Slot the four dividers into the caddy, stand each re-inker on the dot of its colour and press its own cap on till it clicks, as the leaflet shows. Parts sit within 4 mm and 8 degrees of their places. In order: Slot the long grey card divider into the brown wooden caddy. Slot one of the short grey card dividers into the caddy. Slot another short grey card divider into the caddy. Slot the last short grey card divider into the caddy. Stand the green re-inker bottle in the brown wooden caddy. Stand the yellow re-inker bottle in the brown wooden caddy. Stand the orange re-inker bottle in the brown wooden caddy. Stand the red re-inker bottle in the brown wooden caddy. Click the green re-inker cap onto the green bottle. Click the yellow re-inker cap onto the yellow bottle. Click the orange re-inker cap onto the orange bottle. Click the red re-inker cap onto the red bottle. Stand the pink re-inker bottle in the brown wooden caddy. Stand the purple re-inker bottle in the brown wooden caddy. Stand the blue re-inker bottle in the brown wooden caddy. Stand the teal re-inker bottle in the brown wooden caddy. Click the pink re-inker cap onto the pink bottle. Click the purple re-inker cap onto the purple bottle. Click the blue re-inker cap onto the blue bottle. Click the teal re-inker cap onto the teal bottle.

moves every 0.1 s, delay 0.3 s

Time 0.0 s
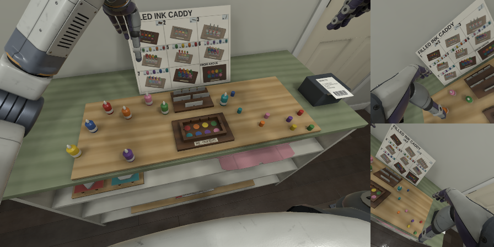C553 R587540337500600500478500597096t515488623i521606624m504606625r487607622l472604602e632516245 L466559362500600500522500403096t515512623i521394624m504394625r487393622l472396602e414559303

hold
B500495500
B500483500
B500468499
B500454499
B499446498
B499443499
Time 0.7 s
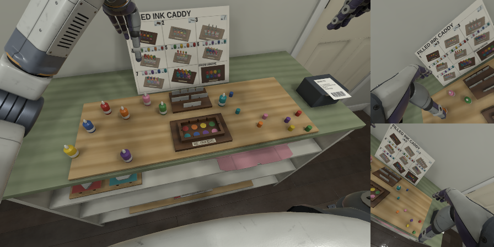C553 R587540337501600500478500597096t515488623i521606624m504606625r487607622l472604602e632516245 L467559362501600500522500403096t515512623i521394624m504394625r487393622l472396602e414559303

B500447499
B500457499
B500471499
B500487500
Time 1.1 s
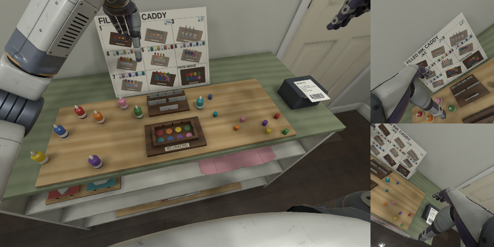C553 R587541337500600500478500597096t515488623i521606624m504606625r487607622l472604602e628516244 L466559362500600500522500403096t515512623i521394624m504394625r487393622l472396602e410559302

hold
hold
hold
hold
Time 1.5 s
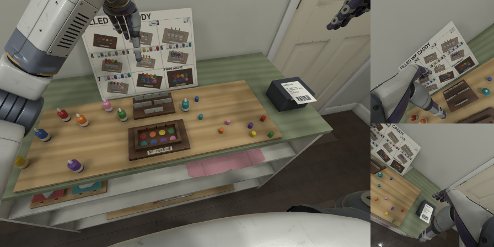C553 R587541337500600500478500597096t515488623i521606624m504606625r487607622l472604602e631516244 L466559362499600500522500403096t515512623i521394624m504394625r487393622l472396602e413559302

hold
hold
hold
hold
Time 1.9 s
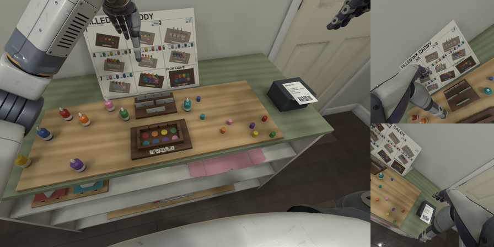C553 R587540337500600500478500597096t515488623i521606624m504606625r487607622l472604602e632516244 L466559362500600500522500403096t515512623i521394624m504394625r487393622l472396602e414559302

hold
hold
hold
hold
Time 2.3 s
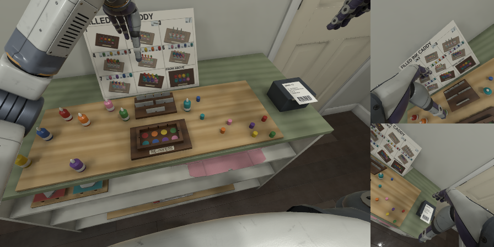C553 R587540337500600500478500597096t515488623i521606624m504606625r487607622l472604602e632516245 L466559362500600500522500403096t515512623i521394624m504394625r487393622l472396602e414559303

Re501497499 L500501500e499499499
R500501500e502494499 L500501500e498497498
Re502492498 Le497496498
Re502491498 Le497496498
Re502489497 Le497495497
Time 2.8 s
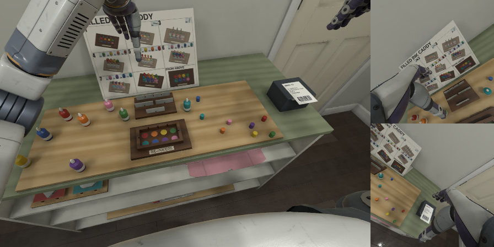C553 R587541337500600500478500597096t515488623i521606624m504606625r487607622l472604602e632516245 L466560362500600500522500403096t515512623i521394624m504394625r487393622l472396602e414559302

Re502486497 Le497494497
Re501484496 Le496494496
Re501483497 L500501500e496493496
Re501482497 Le496492495
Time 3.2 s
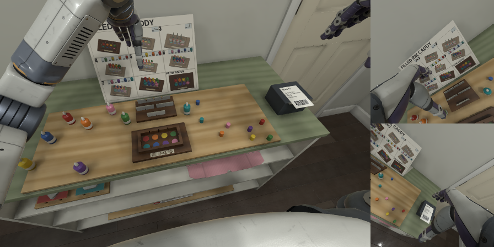C553 R587547337500600500478500597096t515488623i521606624m504606625r487607622l472604602e633518244 L466565362500600500522500403096t515512623i521394624m504394625r487393622l472396602e413563301

Re501480497 Le497492495
Re500479497 Le497491495
Re500479497 Le497491495
Re500480498 Le497491495
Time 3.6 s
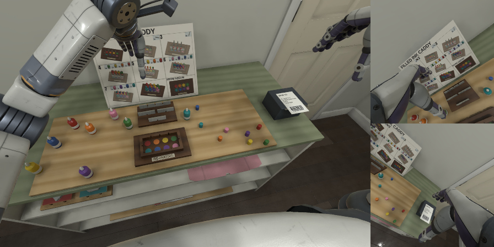C553 R587555337500600500478500597096t515488623i521606624m504606625r487607622l472604602e633520242 L466574362500600500522500403096t515512623i521394624m504394625r487393622l472396602e411568300

Re500480499 Le497491495
Re500480500 L500500500e497491495
Re500479500 Le498490495
Re500482500 Le498491495
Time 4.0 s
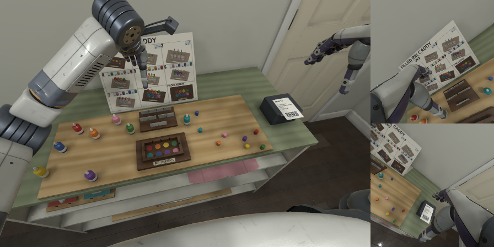C553 R587564337500600500478500597096t515488623i521606624m504606625r487607622l472604602e633520241 L466583362500600500522500403096t515512623i521394624m504394625r487393622l472396602e410574298

R500499500e500486501 Le498493496
Re500490501 L500500500e499496497
Le500497498
hold
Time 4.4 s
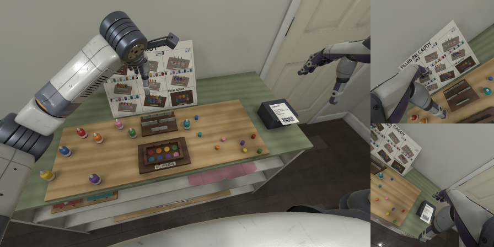C553 R587572337500600500478500597096t515488623i521606624m504606625r487607622l472604602e633521241 L466591362500600500522500403096t515512623i521394624m504394625r487393622l472396602e409578296

hold
hold
hold
Li501500500r500507501l500501500
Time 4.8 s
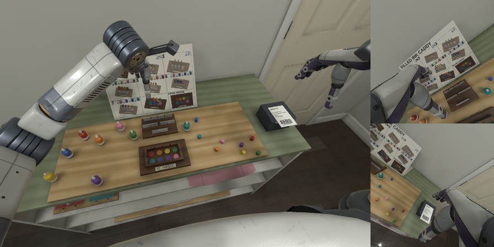C553 R587576337500600500478500597096t515488623i521606624m504606625r487607622l472604602e633521242 L466594362500600500522500403096t515512623i521394624m504394625r487393622l472396602e409580295

Li502500500m501500500r500533498l502518507
Lm502500500r502561474l505549500
Li502500500r502555453l507562474
Lr504531452l505544455
Lr502507473l503515461
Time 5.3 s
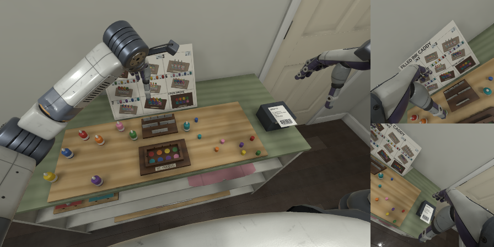C553 R587575337500600500478500597096t515488623i521606624m504606625r487607622l472604602e633521242 L466594362500600500522500403096t515512623i522395624m505394625r487415622l473406607e409580295

Ll501500480
Lr500500494
L499504501t500490501i500514501m500511500l501500496
L499513503t500488501i500515501m500512500
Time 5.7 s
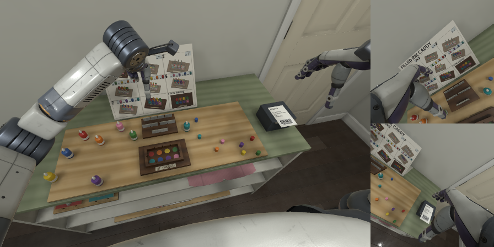C553 R587575337500600500478500597096t515488623i521606624m504606625r487607622l472604602e633521242 L466594362500600500522500403096t515512623i524395624m506394625r490460571l478461565e409580295

L498526506t500487501i500513500m500512500
L497539510t500488500i500511500m500512500
L497548513t500487500i500512500m500512500
L497552514t500488500i500512500m500512500
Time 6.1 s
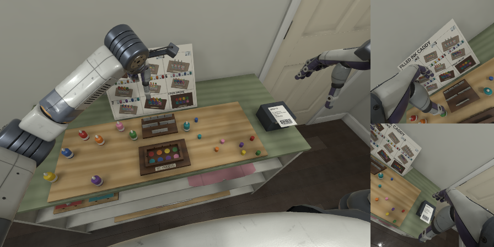C553 R587575337500600500478500597096t515488623i521606624m504606625r487607622l472604602e633521242 L466597363500600500522500403081t515502624i524408626m506404625r490460566l479461560e409581295

L497553514t500488500i500512500m500512500e502518491
L496552513t500490500i500512500m500512500e503516492
L496553513t500491500i500512500m500512500e505516492
L497552513t500491500i500506500m500511500e508516493
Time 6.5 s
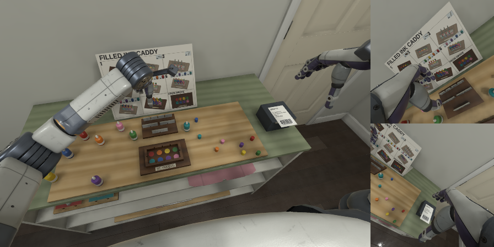C553 R587575337500600500478500597096t515488623i521606624m504606625r487607622l472604602e633521242 L465616368500600499522499403052t515488624i524422625m506418625r490460566l479461559e410589291

L498546511t500491500i500504500m500505500
L498535507t500497500m500504500
L500522503t500496500
L499511501t500496499i499503499m500504499
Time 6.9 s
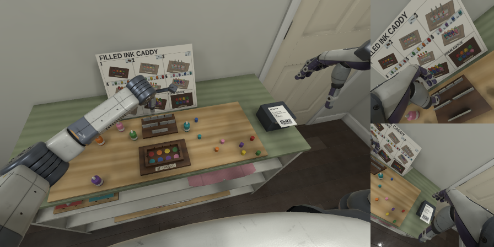C553 R587575337500600500478500597096t515488623i521606624m504606625r487607622l472604602e634521242 L463638373500600499522499403028t515476625i524434626m506433626r490460566l479461559e412595288

L500504500t500497500i500500499m500501500
Lt500499500i500499500
hold
hold
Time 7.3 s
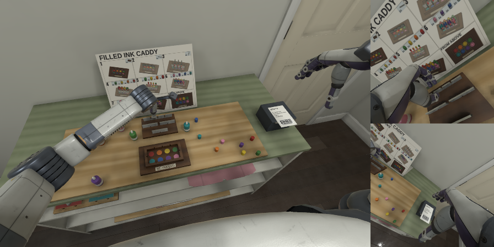C553 R587575337500600500478500597096t515488623i521606624m504606625r487607622l472604602e633521242 L463646375500600500522500403019t515471624i523437625m506437625r490460566l479461559e414598287

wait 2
L500506500i500501500
L500512500
L500516500500499500500
L500514501
L500509500
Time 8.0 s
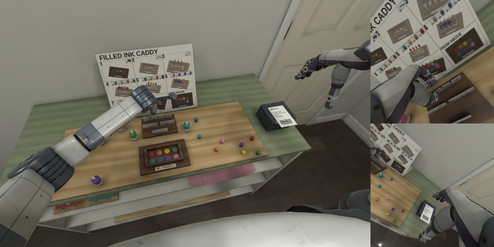C553 R587575337500600500478500597096t515488623i521606624m504606625r487607622l472604602e633521242 L463646375500600500522500403020t515471624i524435625m506436625r490460566l479461559e414599287

hold
hold
Lt500495500i500505500m500505500
hold
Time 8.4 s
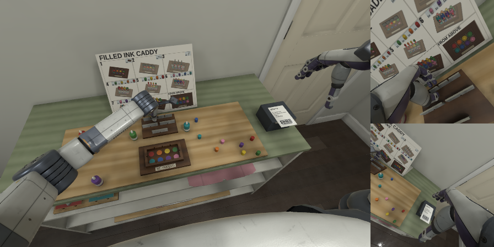C553 R587575337500600500478500597096t515488623i521606624m504606625r487607622l472604602e633521242 L463652375500600500523500403019t515471624i524436625m506436625r490460566l479461559e416601286

Lt500495500i500505500m500505500
Lt500495500i500506500m500506500
Lt500496500i500505500
Lt500495500i500506500m500506500
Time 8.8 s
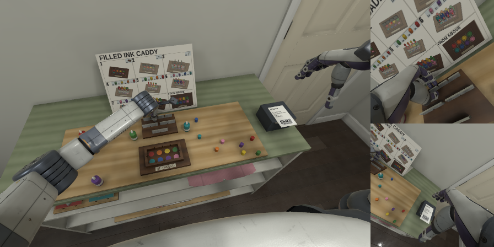C553 R587575337500600500478500597096t515488623i521606624m504606625r487607622l472604602e633521242 L463652375500600500523500403011t515467624i524440625m506440626r490460566l479461559e415601286

Lt500495500i500505500m500505500
Lt500498500m500502500
Lt500495498i499502499m500502498r500499499
Lt501490496i498504498m500504497r500500497l500500497
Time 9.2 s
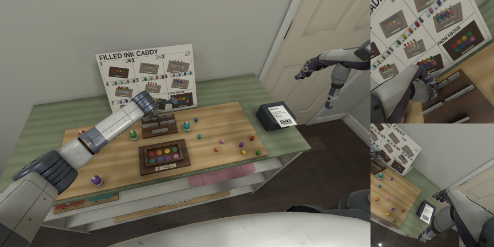C553 R587575337500600500478500597096t515488623i521606624m504606625r487607622l472604602e633521242 L463652375500600500523500403001t515462625i524446626m506446626r490460566l479461559e415601286

hold
L501495500t501490497i499505498m500505498r500500497l501500497
L501489500t501491497r500500497l501499498
L500484500r500500497l501499498
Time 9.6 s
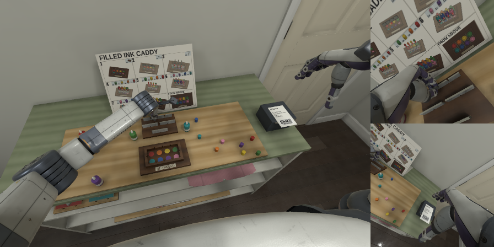C553 R587575337500600500478500597096t515488623i521606624m504606625r487607622l472604602e633521242 L463652375500600500523500403000t515461624i524447626m506447625r490460564l479461558e415601286

L499485500r500500497l500500498
L500490500r500500497l500500498
hold
Lr500499498l500499498
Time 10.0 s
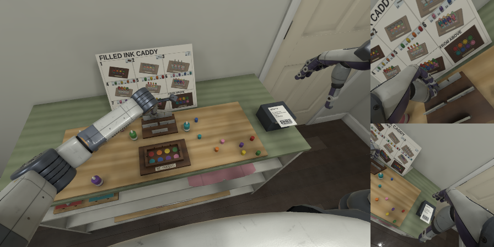C553 R587575337500600500478500597096t515488623i521606624m504606625r487607622l472604602e633521242 L463647375500600500523500403000t515461624i524447626m506447626r490460561l479460555e415600286

hold
hold
L501490497r500499499l500499499e495495501
L502482490
L506484474
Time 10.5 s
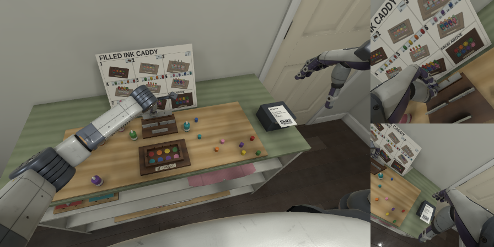C553 R587575337500600500478500597096t515488623i521606624m504606625r487607622l472604602e633521242 L463646375500600500523500403000t515461624i524447626m506447626r490460558l479459552e414599287

L510494456r499499499
L512499445
L512500444e485512480
L513501444e487511482
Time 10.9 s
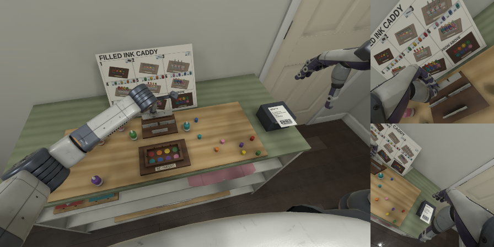C553 R587576337500600500478500597096t515488623i521606624m504606625r487607622l472604602e633521241 L465641368500600500523500403000t515461624i524447626m506447626r490459557l478458551e412598286

L513501444
L513501445499501500500
L512501448
L509505462
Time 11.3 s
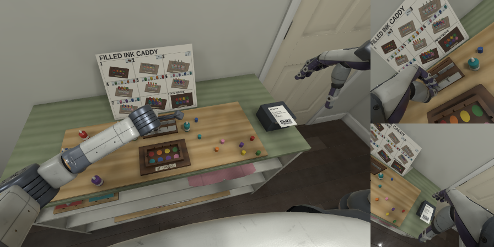C553 R587575337500600500478500597096t515488623i521606624m504606625r487607622l472604602e634521242 L470640346500600501523501403000t515461624i524447626m506447626r490458556l478458551e406603278

L505509478
L502508492
L501505497
hold
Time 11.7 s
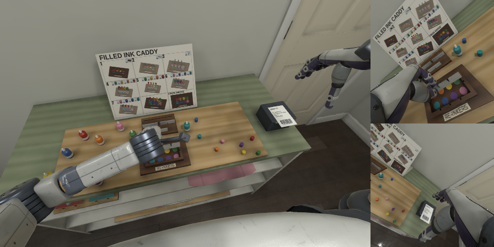C553 R587575337500600500478500597096t515488623i521606624m504606625r487607622l472604602e633521242 L474641328500600501522501403000t515461624i524447626m506447626r490458556l478458551e404609271

hold
hold
L500500500
hold
hold
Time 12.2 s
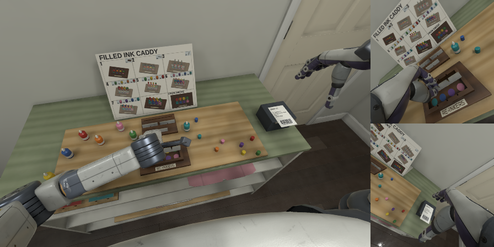C553 R587575337500600500478500597096t515488623i521606624m504606625r487607622l472604602e633521242 L474643326500600500522500403000t515461624i524447626m506447626r490458556l478458551e404610269

hold
L500500499501500500500
L500500499502499501500e499498501
L499501499
L499501500502500501500
L499501500502500501500
L500500499502500501500
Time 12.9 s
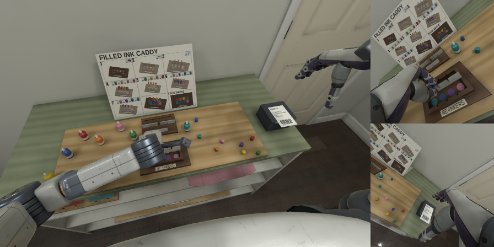C553 R587575337500600500478500597096t515488623i521606624m504606625r487607622l472604602e633521242 L474643326500600501523501403000t515461624i524447626m506447626r490458556l478458551e404610269

L500502499
L500504499501500500500
L500505500
L500505500
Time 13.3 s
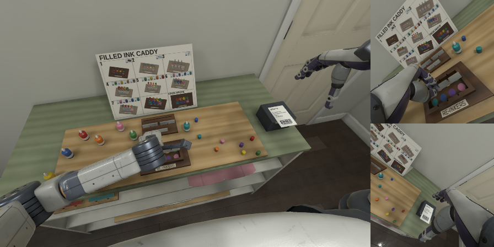C553 R587575337500600500478500597096t515488623i521606624m504606625r487607622l472604602e633521242 L474643326498600504523504403000t515461624i524447626m506447626r490458556l478458551e404610269

hold
L500502500
hold
hold
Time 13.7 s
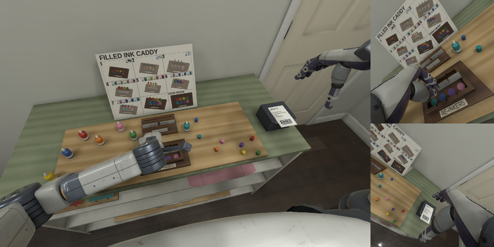C553 R587575337500600500478500597096t515488623i521606624m504606625r487607622l472604602e633521242 L474645326498600505523505403000t515461624i524447626m506447626r490458556l478458551e404610268

hold
L500503500
L500506500t502491497m499506497r500499499
L500509500
L500508500t502493498i499503499m500504498
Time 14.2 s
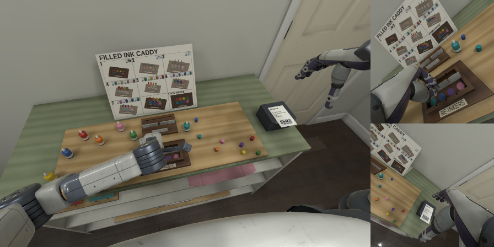C553 R587575337500600500478500597096t515488623i521606624m504606625r487607622l472604602e633521242 L474646326498600505523505403000t515461624i524447626m506447626r490458556l478458551e404611268

L500505500t500498500i500501500m500501500r500501500
Lt500501500i500499500m500499500
Lt500503500i500497500m500497500
Lt500505500i500495500m500495500
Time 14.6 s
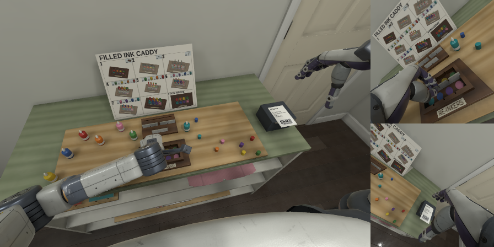C553 R587575337500600500478500597096t515488623i521606624m504606625r487607622l472604602e633521242 L474649326498600505523505403000t516461624i524447626m506447626r490457556l478458551e404611267

Lt500506500i500493500m500493500r500501502l501502502
Lt500502500i500495500m500496500r500501506l500501503
Li500498500r500501505l501502506
Ll500501505
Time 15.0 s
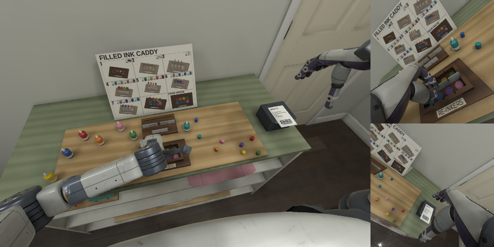C553 R587575337500600500478500597096t515488623i521606624m504606625r487607622l472604602e633521242 L474649326498600505523505403007t515465625i524443626m506443626r490459556l478458551e404612267

Lr500499504l500500503
Ll500500502
hold
L500499500r500500502
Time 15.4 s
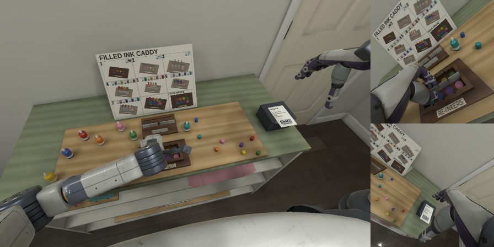C553 R587575337500600500478500597096t515488623i521606624m504606625r487607622l472604602e633521242 L474649326498600505523505403011t515466625i524440626m506440626r490460562l479461557e404612267

L500491500l500500501
L499482503t500504500i500496500m500496500r500501501
L497477515
L493479528498500500500e500485518
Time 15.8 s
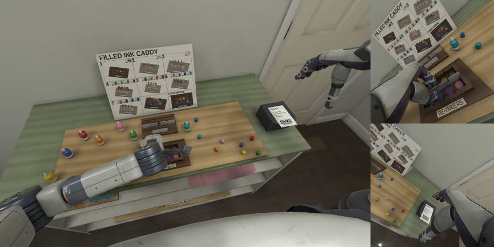C553 R587575337500600500478500597096t515488623i521606624m504606625r487607622l472604602e633521242 L474649326498600505523505403011t515466625i524440626m506440626r490459565l478461559e404612267

L490487541e501484520
L489497548498500499500e502486518
L488505550498500499500e505490515
L489508546498500499500e507491514
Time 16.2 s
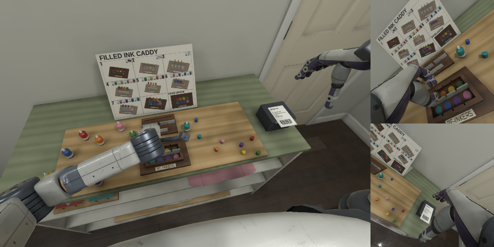C553 R587575337500600500478500597096t515488623i521606624m504606625r487607622l472604602e633521242 L472640333498600504523504403019t515470625i524436626m506436626r490460566l478460559e404608271

L492512533
L496514518500500499500
L499511506
L499506502500500500500
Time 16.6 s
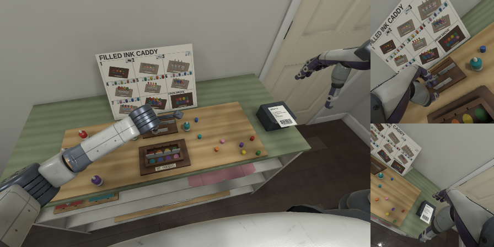C553 R587575337500600500478500597096t515488623i521606624m504606625r487607622l472604602e633521242 L468642352499600500523500403019t515470625i524436626m506436626r490460566l478460559e406603278

hold
hold
hold
hold
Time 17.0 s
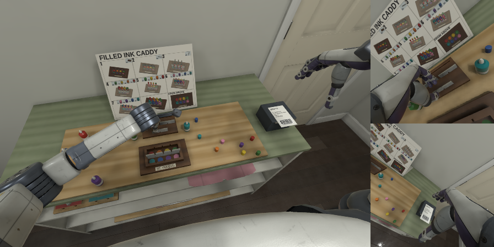C553 R587575337500600500478500597096t515488623i521606624m504606625r487607622l472604602e633521242 L467646355500600500523500403019t515470625i524436626m506436626r490460566l478460559e407604279

hold
L500505500
L500510500
L500514500500501499500
L500513500
L499509500500500500500
hold
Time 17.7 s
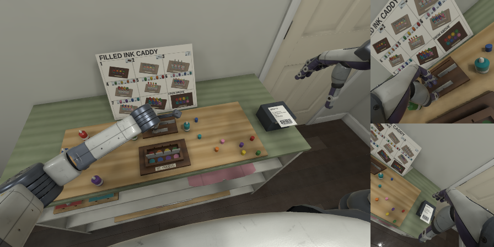C553 R587575337500600500478500597096t515488623i521606624m504606625r487607622l472604602e633521242 L467648355500600500523500403019t515470625i524436626m506436626r490460566l478460559e408604278

L500500500
Lt500494500i500507500m500506500
hold
Lt500494500i500507500m500506500
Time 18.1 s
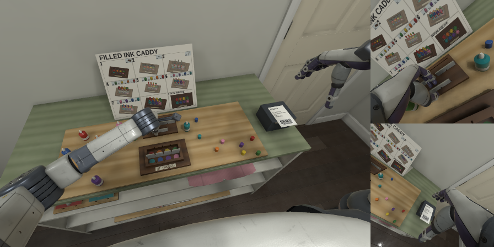C553 R587575337500600500478500597096t515488623i521606624m504606625r487607622l472604602e634521242 L467651355500600500523500403019t515470625i524436626m506436626r490460566l478460559e408605277

Lt500495499i500507499m500506499
Lt500495500i500507500m500506500
Lt500496500m500506500
L500499500t499500500i499502499m500501500
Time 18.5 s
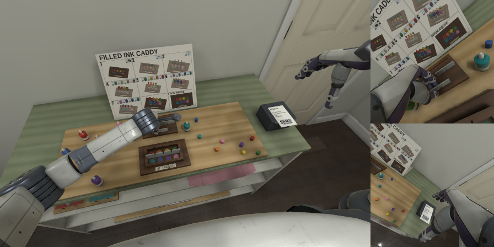C553 R587575337500600500478500597096t515488623i521606624m504606625r487607622l472604602e633521242 L467651355500600500523500403008t515465625i524443626m506442626r490460566l478460559e408605277

L500495500t500495498i498503498m500501498r500500499l501500499
L500490500t501491496i498504497m500502497r500500497l501500497
L500485500i499502498
L500484499t501489497i499505498m499504499r500500497
